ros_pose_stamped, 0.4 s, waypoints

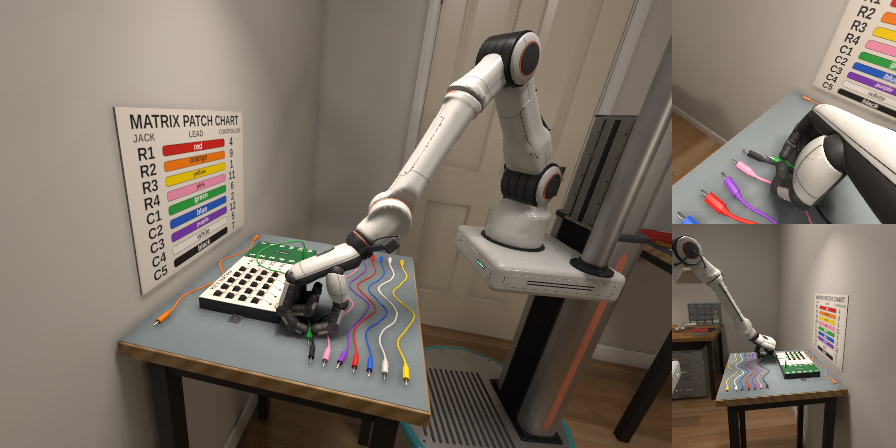R 626 375 0, 6 35 -94, 100 4 8, 0, tips 25 48 154, 27 72 156, 9 61 100, -14 57 89, -30 56 80. Base. Camera 587 861 413, 0 -94 -34, -100 -3 9
pose: {position: {x: 0.6260, y: 0.3746, z: 0.0000}, orientation: {x: -0.677, y: -0.714, z: -0.149, w: 0.099}}
gripper: {position: 0.0000}
thumb: {thumb_x: 0.0254, thumb_y: 0.0476, thumb_z: 0.1544}
index: {index_x: 0.0269, index_y: 0.0716, index_z: 0.1563}
middle: {middle_x: 0.0094, middle_y: 0.0607, middle_z: 0.1003}
ring: {ring_x: -0.0139, ring_y: 0.0569, ring_z: 0.0895}
little: {little_x: -0.0299, little_y: 0.0562, little_z: 0.0805}
base: {forward: 0.0000, left: 0.0000, turn_left: 0.000}

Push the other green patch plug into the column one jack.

pose: {position: {x: 0.6260, y: 0.3750, z: 0.0100}, orientation: {x: -0.677, y: -0.714, z: -0.148, w: 0.099}}
thumb: {thumb_x: 0.0274, thumb_y: 0.0741, thumb_z: 0.1414}
index: {index_x: 0.0319, index_y: 0.0486, index_z: 0.1397}
middle: {middle_x: 0.0095, middle_y: 0.0611, middle_z: 0.0929}
ring: {ring_x: -0.0138, ring_y: 0.0580, ring_z: 0.0827}
little: {little_x: -0.0298, little_y: 0.0579, little_z: 0.0750}
base: {forward: 0.0000, left: 0.0001, turn_left: 0.000}
